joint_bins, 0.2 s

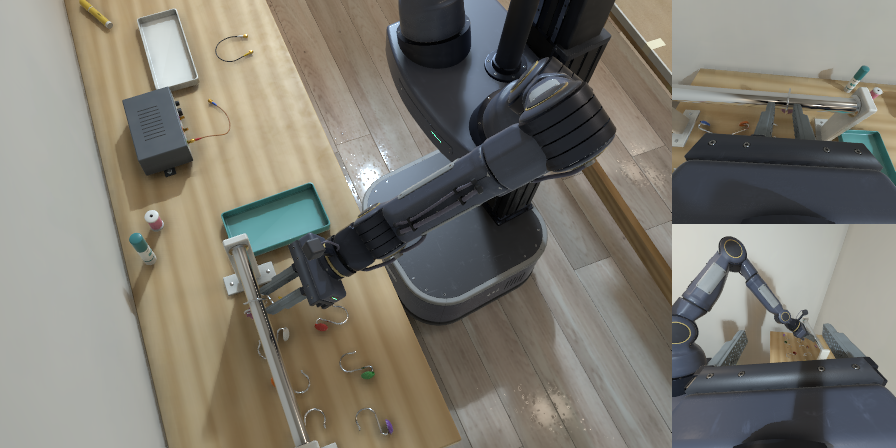R joints -4 -9 -10 124 71 71 51, 346 -80 1235, 25 96 -7, 94 -23 24, 110. L joints 23 35 16 104 -2 -16 148, 643 263 979, 85 -13 -51, -15 -99 0, 25. Torso joints 522. Camera 699 661 1959, -19 -42 -88, -88 47 -3

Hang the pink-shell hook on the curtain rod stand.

128 128 128 129 128 128 127 255 130 123 129 134 125 127 131 59 129
